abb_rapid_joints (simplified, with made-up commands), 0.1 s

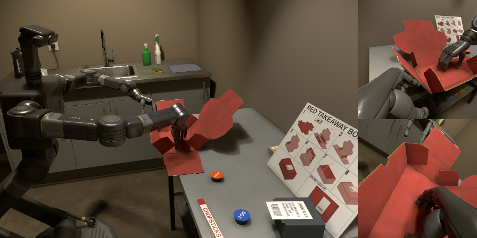R joints 89 17 -88 51 116 -63 -57, 612 -39 867, 0 0 -100, 12 99 0, 65, tips 15 7 124, 20 87 125, 4 87 125, -12 89 121, -28 91 108. L joints 71 71 -74 112 89 -27 38, 500 202 920, 3 -65 -76, -98 13 -14, 54, tips 15 -20 126, 20 -84 129, 4 -93 126, -13 -97 122, -27 -94 107. Torso joints 239. Base. Camera 475 -1257 1530, 11 91 -40, 99 -14 -3
T_ROB_R: MoveAbsJ [89.1,16.8,-88.3,50.9,116.0,-63.4,-57.2], v10, fine, tool0;
T_ROB_R: g_MoveTo 65.0;
T_ROB_R: Set_thumb [15.4,7.1,124.5];
T_ROB_R: Set_index [20.5,87.2,125.1];
T_ROB_R: Set_middle [4.0,87.1,124.6];
T_ROB_R: Set_ring [-12.3,88.7,121.4];
T_ROB_R: Set_little [-27.9,90.7,108.4];
T_ROB_L: MoveAbsJ [70.6,71.4,-74.3,111.5,88.9,-27.5,37.6], v10, fine, tool0;
T_ROB_L: g_MoveTo 54.2;
T_ROB_L: Set_thumb [15.4,-19.7,126.0];
T_ROB_L: Set_index [19.5,-84.4,128.9];
T_ROB_L: Set_middle [3.9,-93.4,126.0];
T_ROB_L: Set_ring [-12.5,-96.8,121.9];
T_ROB_L: Set_little [-27.3,-93.8,107.4];
Set_torso [239.4];
Set_base [0.0,0.0,0.0];

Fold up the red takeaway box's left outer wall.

T_ROB_R: MoveAbsJ [88.1,17.0,-88.2,50.7,116.1,-63.0,-58.1], v80, fine, tool0;
T_ROB_R: g_MoveTo 65.8;
T_ROB_R: Set_thumb [15.2,6.6,124.7];
T_ROB_R: Set_index [20.9,87.4,125.2];
T_ROB_R: Set_middle [4.1,88.1,124.8];
T_ROB_R: Set_ring [-12.3,88.9,121.4];
T_ROB_L: MoveAbsJ [73.4,67.5,-70.9,104.1,105.8,-39.1,17.6], v300, fine, tool0;
T_ROB_L: g_MoveTo 64.0;
T_ROB_L: Set_thumb [15.4,-6.7,124.0];
T_ROB_L: Set_index [21.5,-88.4,124.9];
T_ROB_L: Set_middle [3.9,-87.4,125.0];
T_ROB_L: Set_ring [-12.5,-87.8,121.9];
T_ROB_L: Set_little [-27.3,-89.8,109.4];
Set_base [0.1,0.0,0.0];
